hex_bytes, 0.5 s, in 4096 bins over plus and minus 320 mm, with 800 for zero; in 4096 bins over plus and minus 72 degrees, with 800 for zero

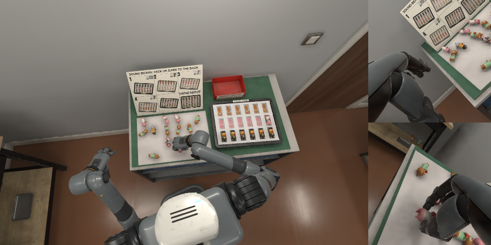R -34 1153 278, -1 100 0, -99 -1 13, 8, tips 16 29 123, 25 62 125, 6 44 70, -13 40 62. L -361 982 162, 1 100 0, -6 0 -100, 96, tips 17 13 122, 29 -106 123, 6 -107 125, -18 -107 121. Base. Camera 2093, -1 93 36, 100 1 0

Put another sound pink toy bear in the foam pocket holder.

6F961F71E801800AA7FFF8038117FF7F97F17FA8008017E17FF8047EE800800800800800800000800800800800800800800800800800800800800800800
